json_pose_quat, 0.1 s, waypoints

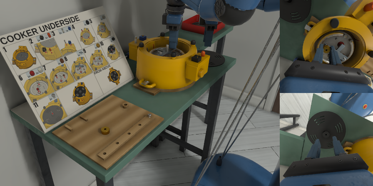R 320 -292 75, 0 0 -100, -34 94 0, 42. L 411 -96 119, 0 0 -100, -21 98 0, 23. Base. Camera 88 840 520, 38 -75 -54, -89 -45 0
{"right": {"position": [0.320, -0.292, 0.075], "rotation": [0.001, -0.172, 0.985, -0.001], "gripper": 0.042}, "left": {"position": [0.411, -0.096, 0.119], "rotation": [0.001, 0.105, -0.995, -0.002], "gripper": 0.023}, "base": [0.000, 0.000, 0.000]}

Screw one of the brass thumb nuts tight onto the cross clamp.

{"right": {"position": [0.320, -0.292, 0.074]}, "left": {"position": [0.411, -0.096, 0.120], "rotation": [0.000, -0.148, -0.989, -0.002], "gripper": 0.015}}
